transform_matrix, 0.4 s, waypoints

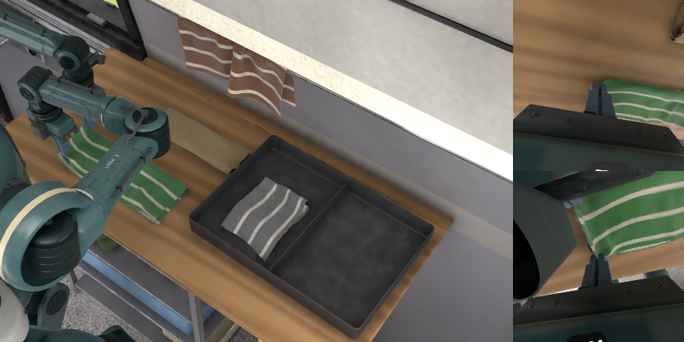R 334 131 48, 4 -4 -100, -1 -100 4, 3. L 431 143 48, -4 -4 -100, 0 -100 4, 2. Base. Camera -254 -878 1290, 50 38 -78, 60 -80 0
right matrix: 0.999 -0.010 0.037 0.334 -0.009 -0.999 -0.042 0.131 0.038 0.042 -0.998 0.048; gripper: 0.003
left matrix: 0.999 -0.001 -0.042 0.431 -0.002 -0.999 -0.039 0.143 -0.042 0.039 -0.998 0.048; gripper: 0.002
base: 0.000 0.000 0.000

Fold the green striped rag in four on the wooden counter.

right matrix: 0.999 -0.010 0.032 0.334 -0.009 -0.999 -0.035 0.130 0.032 0.035 -0.999 0.051; gripper: 0.001
left matrix: 0.999 -0.002 -0.042 0.431 -0.003 -0.999 -0.038 0.142 -0.042 0.039 -0.998 0.050; gripper: 0.000
